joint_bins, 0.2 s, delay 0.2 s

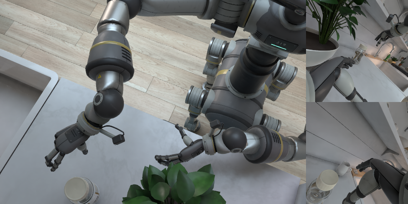R joints 135 55 -114 83 52 -60 75, 770 -411 1146, 36 -13 -93, 77 -52 37, 80, tips 13 -7 104, 20 86 105, 5 86 105, -8 34 55, -18 33 50. L joints 63 11 -56 103 -144 42 -91, 591 -203 1025, -13 -93 -34, -99 14 0, 81, tips 13 20 98, 18 -98 99, 3 -99 100, -11 -99 96, -23 -96 79. Torso joints 203. Camera 826 -140 1935, -34 -16 -93, -41 91 0

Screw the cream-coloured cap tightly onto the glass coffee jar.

done
